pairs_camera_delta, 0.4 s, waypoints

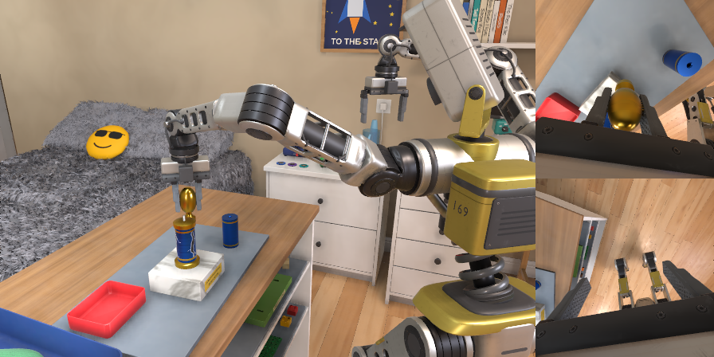R 345 -182 1233, 0 94 34, 98 -7 20, 110. L -196 67 1012, 0 94 33, 98 -7 20, 40. Base. Camera 568, 0 -94 -34

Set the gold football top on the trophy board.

R: position x=+0 y=+0 z=+0 | L: position x=-3 y=+69 z=+63 rotation rx=+0.2 ry=+8.5 rz=+2.9 grip=-10 | base forward=+0 left=+0 turn_left=+0.0
